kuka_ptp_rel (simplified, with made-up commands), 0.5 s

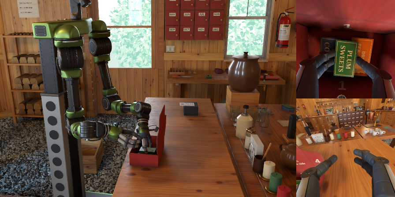R joints 56 -6 120 80 -103 34, 477 -416 1050, 95 2 -31, 2 -100 -1, 40, tips 0 -29 145, 12 28 147, -12 28 146. L joints -40 11 93 25 -72 126, 465 -140 864, 17 1 -99, 1 -100 0, 47, tips 0 32 145, 12 -32 147, -12 -33 147. Torso joints 654. Base. Camera 772 -1631 1650, -19 93 -30, 98 19 -1

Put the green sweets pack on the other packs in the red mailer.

R: PTP_REL {A1 -0.02, A2 0.04, A3 -0.05, A4 -0.01, A5 0.02, A6 0.00}
R: GRIP(40.1)
L: PTP_REL {A1 0.00, A2 0.06, A3 -0.20, A4 0.02, A5 0.11, A6 -0.06}
L: GRIP(58.3)
L: SET_thumb({thumb_x 0.0, thumb_y 10.9, thumb_z 0.6})
L: SET_index({index_x 0.0, index_y -10.0, index_z 0.6})
L: SET_middle({middle_x 0.0, middle_y -9.8, middle_z 0.3})
